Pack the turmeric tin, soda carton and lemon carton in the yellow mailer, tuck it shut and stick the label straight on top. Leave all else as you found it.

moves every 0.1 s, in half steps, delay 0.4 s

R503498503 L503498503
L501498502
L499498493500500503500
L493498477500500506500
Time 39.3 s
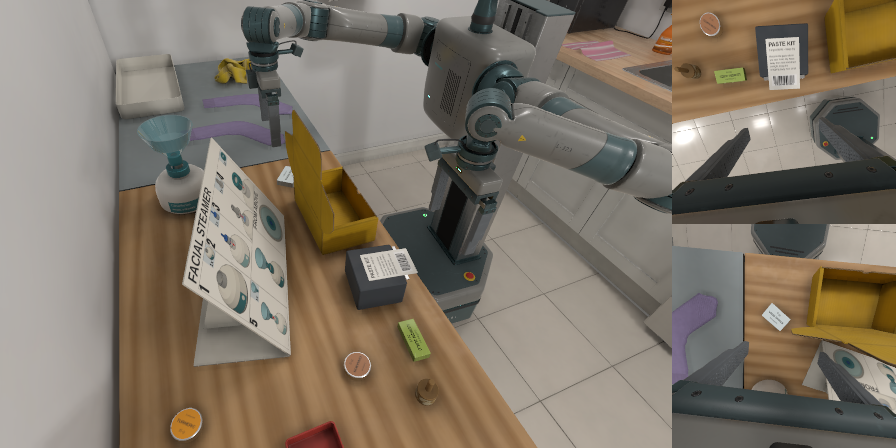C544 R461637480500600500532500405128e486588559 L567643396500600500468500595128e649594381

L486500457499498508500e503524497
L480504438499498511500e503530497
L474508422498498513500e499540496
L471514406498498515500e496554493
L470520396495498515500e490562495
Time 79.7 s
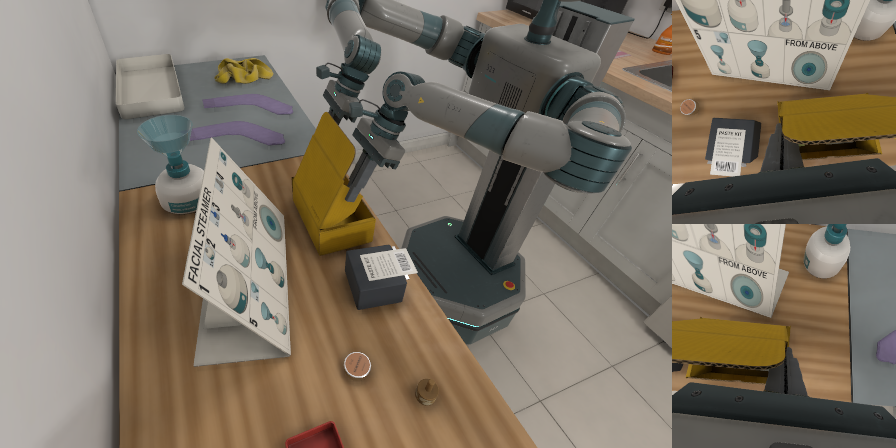C544 R495647469455587482467502594002e511575564 L514647422455587482459498591002e611587378

R512516504 Le501530494
R507504503496500505500
L502500503
hold
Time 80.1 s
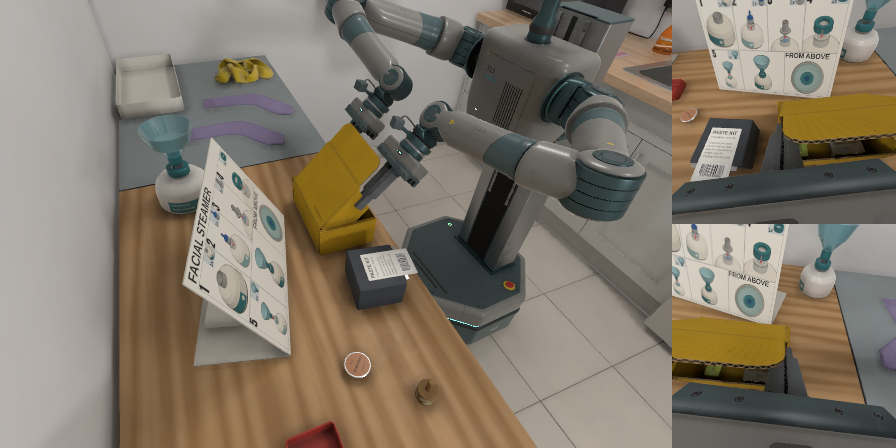C544 R500654471431567473466503594002e510580560 L519654424431567473460496592002e615598374

R501500502
R501500502500500500540 L501500502500500500540
R501500502500500500540 L501500502500500500540
R501500502500500500540 L501500502500498500540
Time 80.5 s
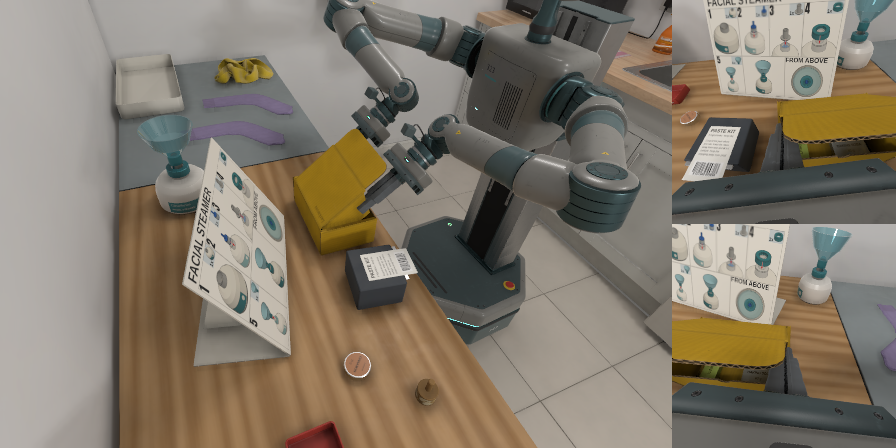C544 R501655472428563472466504594002e510581559 L520655424428563472461496592002e615599374

R501498502499500498540 L501498502500498500540
R501498502499500498540 L501496502500500500540
R501498502500500500540 L501496502500500500538
R501498502500500500540
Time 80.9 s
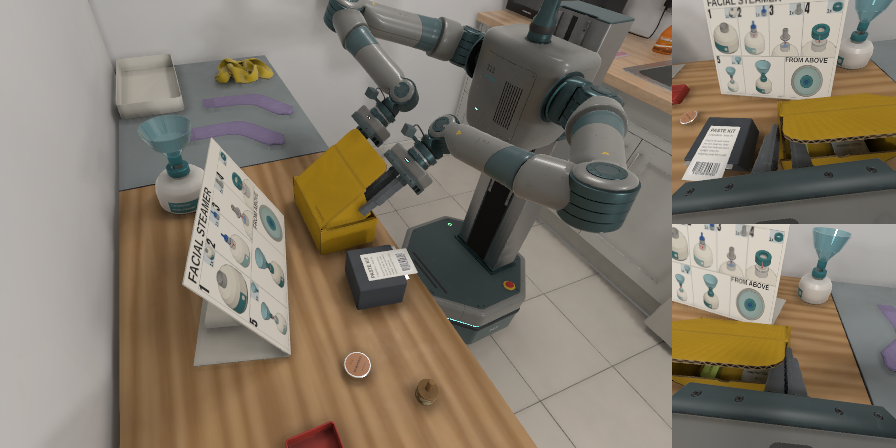C544 R501655472427563472466504594002e510581559 L520656424428563472461496592042e615599374

R501498502500500500538
hold
hold
hold
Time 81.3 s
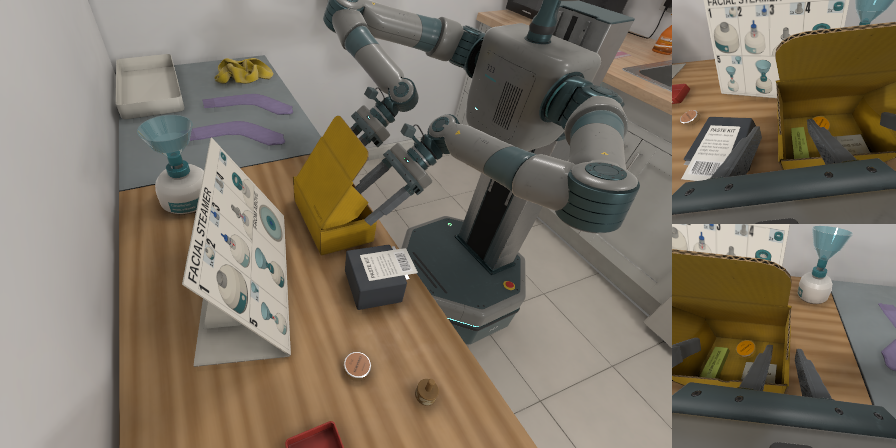C544 R501655472428563471466504594063e510582559 L520656424428563472460496592085e615599374

R507470507502478511500e501480533 L523482494512508492500
R517428518505442525500e504450599 L557454484529522483500
R520400523505420535500e506440653 L571438469544534475500
R517398522506416537500e510452669 L561438461551540473500
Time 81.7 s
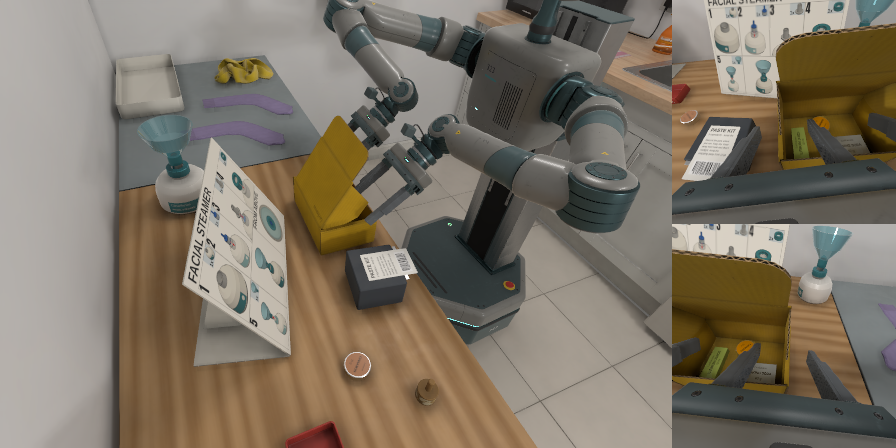C544 R501655472428563472466504594085e510582559 L520656424428563471460496592085e615599374

R507414514505422533500e516470663 L536450454554542473500e628502464
R497426507505426533500 L510460447554540473500e581532477
R491432501505422533500e519518661 L480468441554538476500e520552491
R494430499506416534500e521542660 L455474441551536475500e463552503
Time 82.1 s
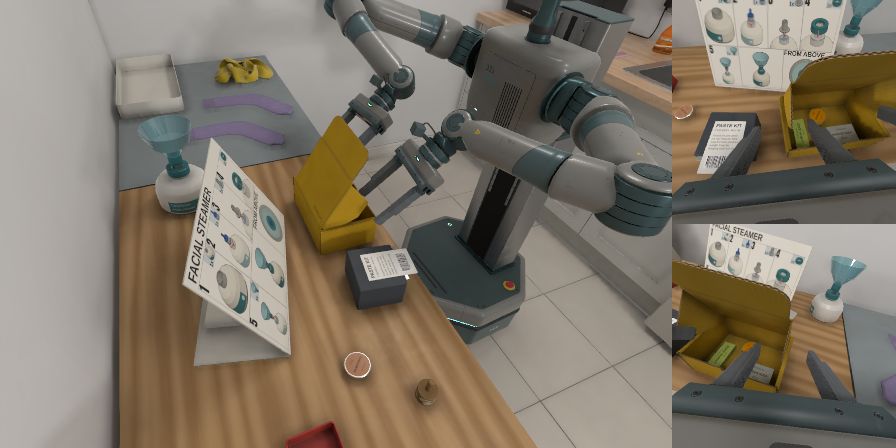C544 R503643474433554449437494577085e511574577 L529649420434574493472484595085e635594366

R495430496505412535500e523542639 L435480447546534479500e421542515
R500440493505416535500e524520600 L423490460538528484500e397530526
R505450487503420534500e526480553 L416498472528522488500
R511458481502424532500 L412504477520516491500
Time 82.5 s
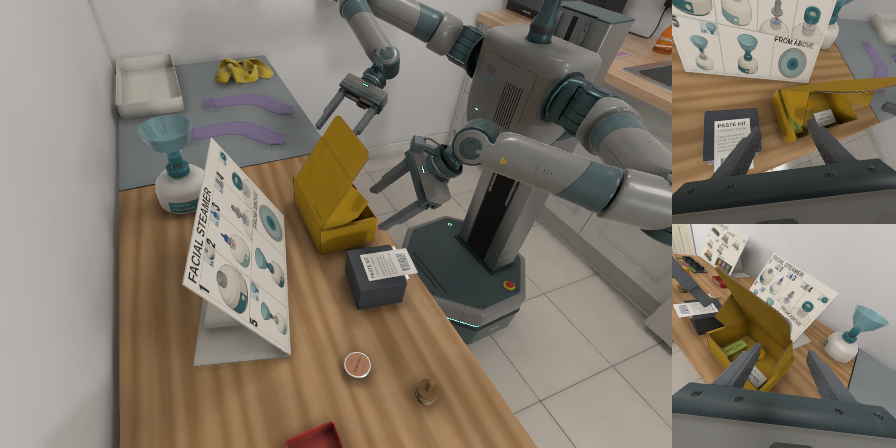C544 R502633474450546426413478545085e514574601 L527645410448581528487460591085e642600364

R514462471502434528500 L412506484516512492500
R516468460500446522500 L412510492516512492500
R521476452501456519500 L413512496516512492500
R527484441501462516500 L417516513516512492500
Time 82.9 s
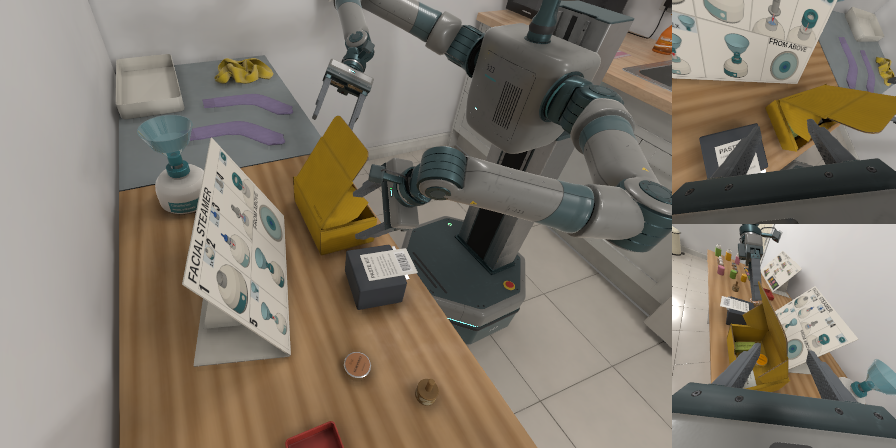C544 R503625472479543412408461503085e518573613 L515644404460577549495445583085e626604368

R537490419502470513500 L421526544513510494500
R543496410502478511500 L430532579508506494500
R535498430 L444538603505504497500e432520553
R520498462499494503500 L456538617503502498500e452518540
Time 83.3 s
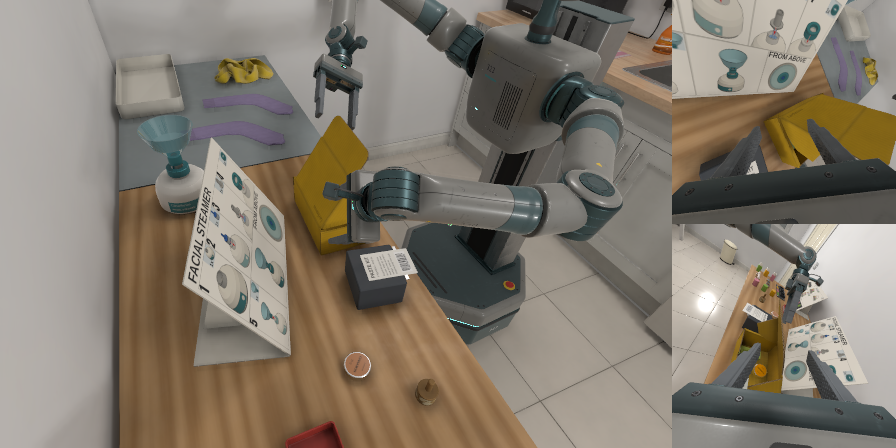C544 R505621465499542409416450478085e522557603 L501646403468574559498437578085e606606378

R509498489 L465538623502502499500
L467538626503502498500
L468540628503502498500
L471536611503502498500
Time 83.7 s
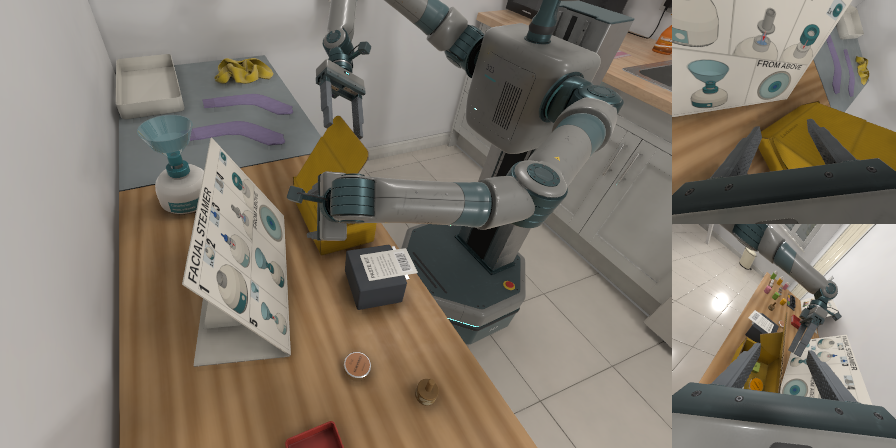C544 R510621453506543410421447469085e521554590 L490651416472572564499433575085e593609388

L482524577
hold
L500500514
L502498503
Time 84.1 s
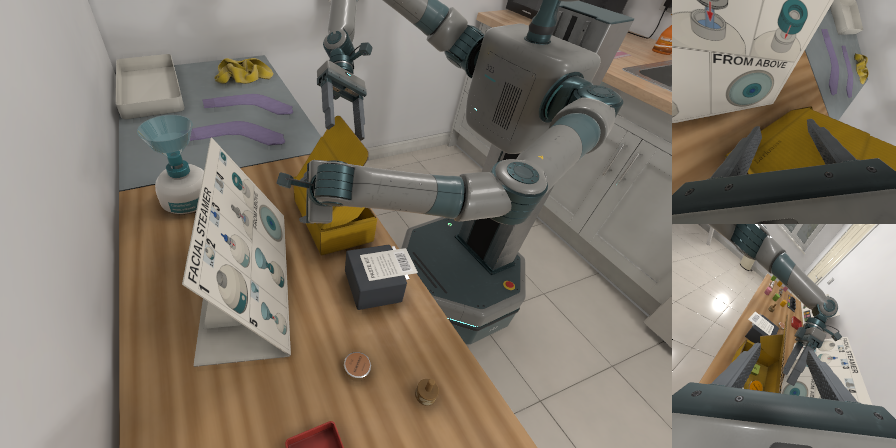C544 R511621453507542410421447469085e521555590 L485658436474571565499432574085e588613393

hold
R501498502500500500460
R501498502500500500460
R503498501500500500460
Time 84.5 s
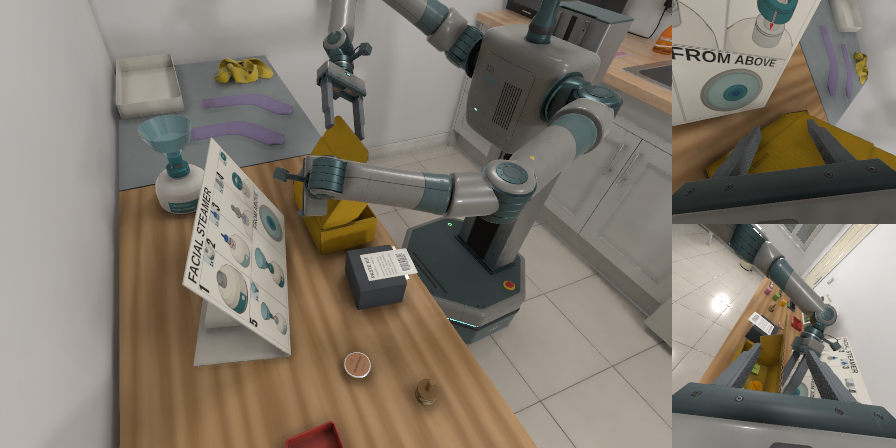C544 R511621453507542410421447469085e521555590 L484659441474571566499432573085e586614394

R503498501500500500460
R503498501500500500464
hold
R503498501499500503500
